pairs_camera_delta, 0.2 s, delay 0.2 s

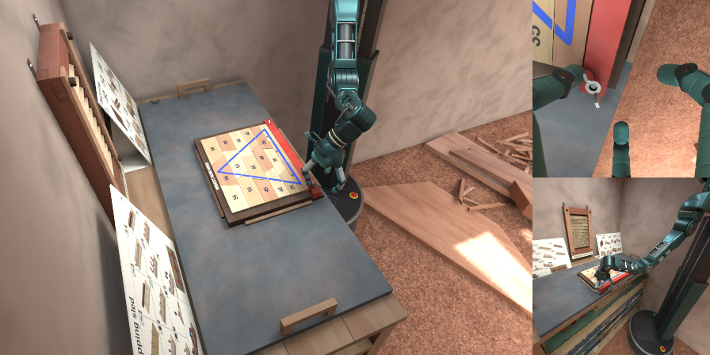R 180 8 1086, -1 69 72, 99 -11 12, 78, tips 0 -48 152, 41 24 153, -41 23 152. Base. Camera 872, 1 -69 -72

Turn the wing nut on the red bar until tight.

position x=+35 y=-4 z=+4 rotation rx=+0.2 ry=+0.0 rz=+0.0 grip=-1 thumb thumb_x=+0 thumb_y=+0 thumb_z=+0 index index_x=-1 index_y=+0 index_z=+0 middle middle_x=+0 middle_y=+0 middle_z=+0 | base forward=+0 left=+0 turn_left=+0.0
